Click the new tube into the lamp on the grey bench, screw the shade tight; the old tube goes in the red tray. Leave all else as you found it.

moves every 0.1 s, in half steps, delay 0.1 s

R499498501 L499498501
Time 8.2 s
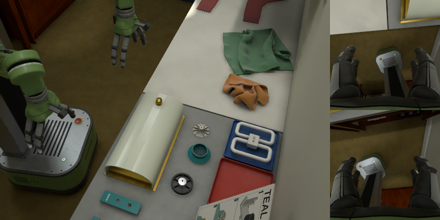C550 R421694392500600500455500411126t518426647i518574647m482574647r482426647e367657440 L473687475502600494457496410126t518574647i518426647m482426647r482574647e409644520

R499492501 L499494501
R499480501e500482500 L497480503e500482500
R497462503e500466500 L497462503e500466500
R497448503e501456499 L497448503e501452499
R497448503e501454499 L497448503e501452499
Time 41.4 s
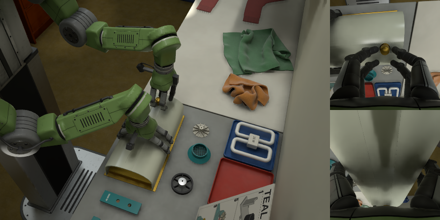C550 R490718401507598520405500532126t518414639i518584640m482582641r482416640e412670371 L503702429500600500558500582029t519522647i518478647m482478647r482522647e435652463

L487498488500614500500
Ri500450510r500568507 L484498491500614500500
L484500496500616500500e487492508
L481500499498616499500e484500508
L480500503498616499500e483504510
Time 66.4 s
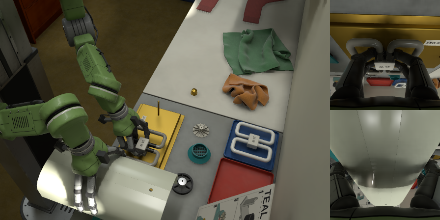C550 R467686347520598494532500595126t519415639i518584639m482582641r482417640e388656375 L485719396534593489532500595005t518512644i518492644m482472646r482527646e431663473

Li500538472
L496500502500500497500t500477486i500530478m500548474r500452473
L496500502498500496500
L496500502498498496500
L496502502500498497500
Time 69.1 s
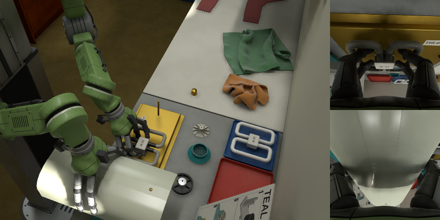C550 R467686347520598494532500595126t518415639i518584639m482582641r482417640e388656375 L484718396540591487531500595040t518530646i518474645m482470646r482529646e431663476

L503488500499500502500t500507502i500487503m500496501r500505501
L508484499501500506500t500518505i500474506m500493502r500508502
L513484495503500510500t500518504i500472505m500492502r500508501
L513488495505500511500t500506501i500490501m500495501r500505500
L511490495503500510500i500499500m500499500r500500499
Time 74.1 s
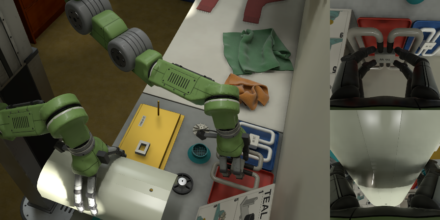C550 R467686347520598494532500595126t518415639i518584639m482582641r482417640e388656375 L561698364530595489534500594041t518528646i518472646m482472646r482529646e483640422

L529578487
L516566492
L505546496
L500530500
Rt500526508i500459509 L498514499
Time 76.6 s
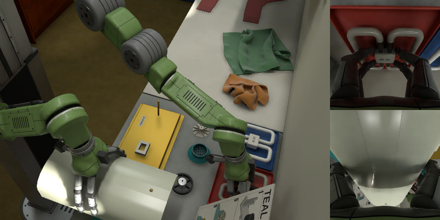C550 R467686347520598494532500595126t518415639i518584639m482582641r482417640e388656375 L566720362531594487535501594041t518528646i518472646m482472646r482529646e490637417

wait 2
Lt500491498i500512497m500512497r500488497
Lt500497499i500504499m500504499r500496499
Lt500501500i500499500m500499500r500501500
Lt500502500i500499500m500499500r500501500
Lt500502500i500499500m500499500r500502500
Lt500502500i500498500m500498500r500502500
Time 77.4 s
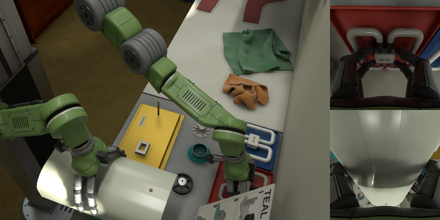C550 R467686347520598494532500595126t518415639i518584639m482582641r482417640e388656375 L566720362531594487535501594045t518530646i518469646m482469646r482530646e490637417

Lt500504500i500496500m500496500r500504500
Lt500504500
hold
hold
L499494502
L499484502
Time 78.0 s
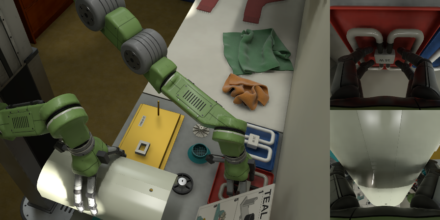C550 R467686347520598494532500595126t518415639i518584639m482582641r482417640e388656375 L566720362531594487535501594053t518534646i518466646m482466646r482534646e490637417

L498468503
L498450503
L500436507
L505438528
Re503502500 L510448554e493506534
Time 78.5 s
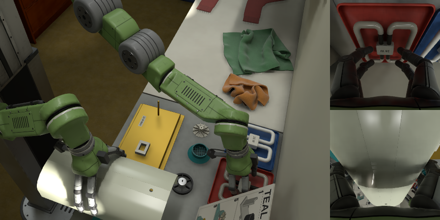C550 R467686347520598494532499595126t518415639i518584639m482582641r482417640e388656375 L566710363531594487535501594053t518535646i518466646m482466646r482534646e487639421

L519466583501498498500
L526484597
L526498607
L527498606
L524504601502498501500
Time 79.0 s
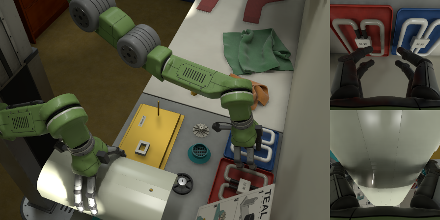C550 R467686347520598494532499595126t518415639i518584639m482582641r482417640e388656375 L572704385532594487535501594053t518535646i518466646m482466646r482534646e485645434

L522512592
L520516576
L514518557
L508512537
L504508522
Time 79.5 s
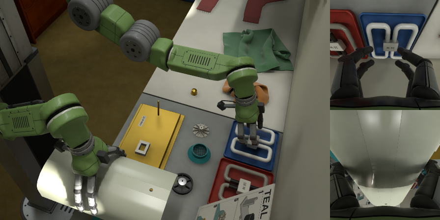C550 R467686347520598494532500595126t518415639i518584639m482582641r482417640e388656375 L577708404532594488534500594053t518535646i518466646m482466646r482534646e486648442

L502502511
L499500504
hold
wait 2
L503510500
L510522497500500497500
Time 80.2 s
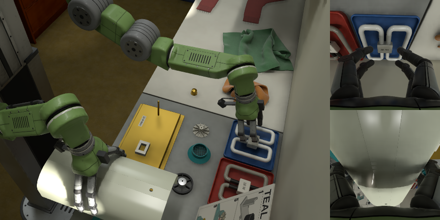C550 R467686347520598494532500595126t518415639i518584639m482582641r482417640e388656375 L577708406532594488534500594053t518535646i518466646m482466646r482534646e486648442

L512534497
L511538495
L507536497
L501528498
L499516502
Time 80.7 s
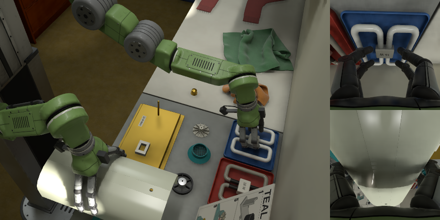C550 R467686347520598494532500595126t518415639i518584639m482582641r482417640e388656375 L581717405533594488534500594053t518535646i518466646m482466646r482534646e489648441

L496510502
Rt501526509i500459510m500429505 L499504502
hold
hold
hold
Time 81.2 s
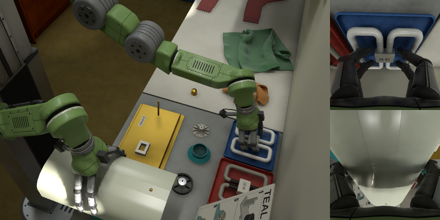C550 R467686347520598494532500595126t519415639i518584639m482582641r482417640e388656375 L580720405533594488534500594053t518535646i518466646m482466646r482534646e489648441

L497500500t500496500i500504500m500505500r500496500
L497502500500500503500
Lt500495500i500504500r500496500
L500498500t500496500i500504500m500504500r500496500
Lt500496500i500504500m500504500r500496500
L497494500t501500500i500500501m500501500r500499500
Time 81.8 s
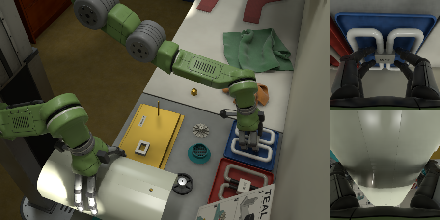C550 R467686347520598494532500595126t519415639i518584639m482582641r482417640e388656375 L580720405532594488534500594044t518529646i518470646m482470646r482530646e490647441

L497482500t500496499i500507499m500507499r500493499
L499468502t500491498i500514497m500513497r500487497
L499464502t500488497i500517495m500517495r500483495
L499468502
L497476500
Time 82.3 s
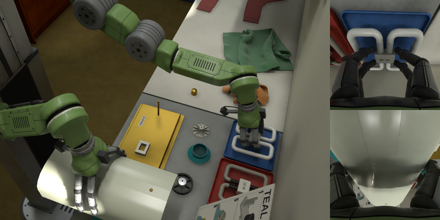C550 R467686347520598494532500595126t519415639i518584639m482582641r482417640e388656375 L580715405532594488534500594040t518528646i518472646m482472646r482529646e489647441

Lr500484496
hold
hold
hold
L499498502
L499494502
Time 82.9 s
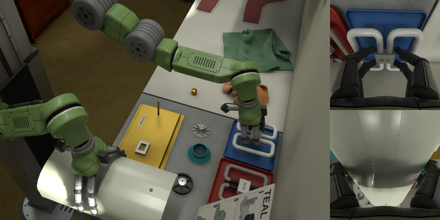C550 R467686347520598494532500595126t519415639i518584639m482582641r482417640e388656375 L580713405532594488534500594040t519528646i518472646m482472646r482529646e489647441

L493482503
L486468502
L474446501
L460430501
L437422499
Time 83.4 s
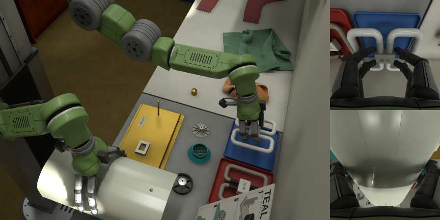C550 R467686347520598494532500595126t519415639i518584639m482582641r482417640e388656375 L576703405532594488534500594040t519528646i518472646m482472646r482529646e484648442

L414430497
L393454492
L381476488
L376492485
L376498485
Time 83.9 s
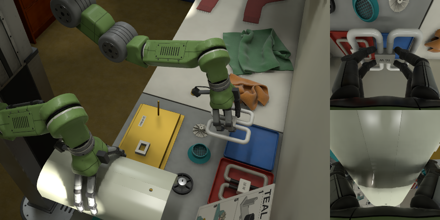C550 R467686347520598494532500595126t519415639i518584639m482582641r482417640e388656375 L550693402533594488534500594040t519528646i518472646m482472646r482529646e464654446

L374502486
L374502486500500503500
L373500485
L373500485
L374502486500500503500
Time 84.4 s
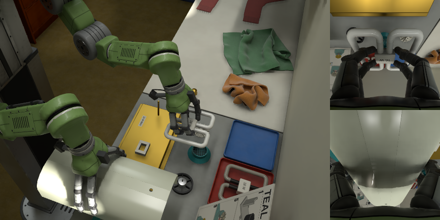C550 R467686347520598494532500595126t519415639i518584639m482582641r482417640e389656375 L518693398532594488534500594040t519528646i518472646m482472646r482529646e444658455

L376506487
Rt499526508 L385522489
L400542492
L424556497
L448560500
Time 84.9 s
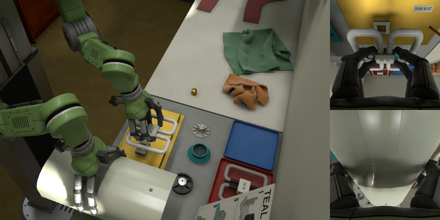C550 R467686347520598494532500595126t518415639i518584639m482582641r482417640e389656375 L492700395532594489534500594040t519528646i518472646m482472646r482529646e434661466

L470550501
L482536502
L490518500499500502500
L494510501
hold
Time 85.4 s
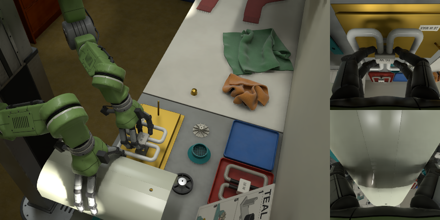C550 R467686347520598494532500595126t518415639i518584639m482582641r482417640e389656375 L487708395531594489534500594040t519528646i518472646m482472646r482529646e433663469

L499502502
L499500502
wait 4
L500500500
hold
Li501515496m501515496r501484496
hold
hold
L499508502i501515496m501515496r501484496
L499518502i501515496m501515496r501484496
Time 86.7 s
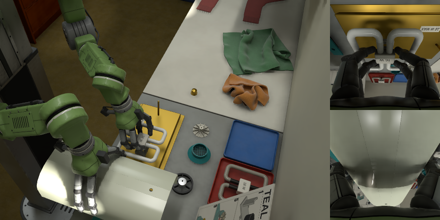C550 R467686347520598494532500595126t518415639i518584639m482582641r482417640e389656375 L487709395531594488534500594040t519528646i518472646m482472646r482529646e433663469

L499520502i501515496m501515496r501484496
L499518502i501515496m501515496r501484496
L497516500i501515496m501515496r501484496
L497516500i501515496m501515496r501484496
L499510502i501515496m501515496r501484496
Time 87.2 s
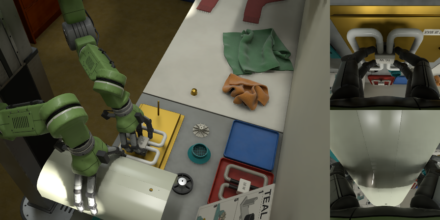C550 R467686347520598494532500595126t518415639i518584639m482582641r482417640e389656375 L487714395531594489534500594040t519528646i518472646m482472646r482529646e432665470

L500506500i501515496m501515496r501484496
L499502502i501515496m501515496r501484496
Li502515496m502515496r502484496
Li502515496m502515496r502484496
Li502515496m502515496r502484496
Lt499486496i502520494m502521494r502479494
L499502502t499475490i501535485m501536485r501464485
